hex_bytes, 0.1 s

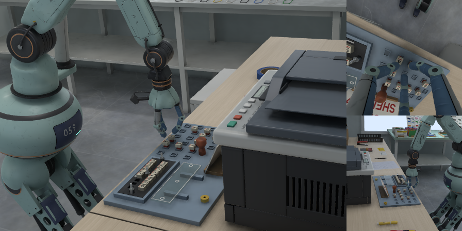R -87 739 1491, 0 100 3, 51 -3 86, 26, tips 0 -21 147, 19 10 146, -19 11 147. Base. Camera 811, -4 42 91, 100 9 0

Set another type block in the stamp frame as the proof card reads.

80685383480A7FF7BDD0F800800800800800800800800800800800800
